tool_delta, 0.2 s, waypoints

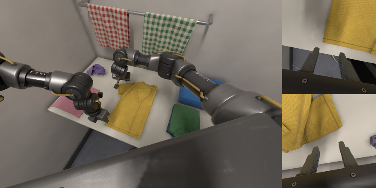R -135 579 517, -9 89 44, -99 -12 3, 44. L -220 578 212, 1 100 0, 94 -1 -35, 44. Base. Head -15 56. Camera 679, 0 83 56, 100 0 0

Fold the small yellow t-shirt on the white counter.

R501504505503501503500 L502501505501500500500 B500500500 E500500
